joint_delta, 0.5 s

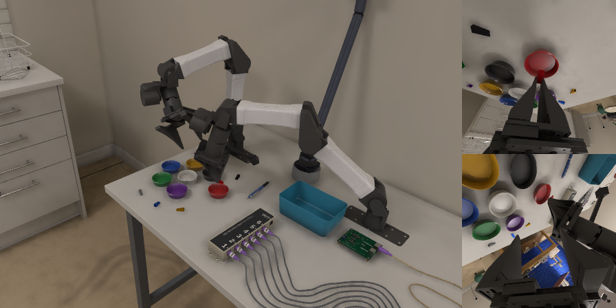R joints -18 -2 108 73 43 -42, 313 -269 146, 22 70 -68, -49 68 55, 75. L joints 60 53 42 70 89 0, 309 -138 59, 12 -25 -96, 87 49 -2, 9. Camera 1023 598 760, -62 -60 -51, -71 71 4

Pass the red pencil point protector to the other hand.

R500500500500500500499 L502509509489508499495
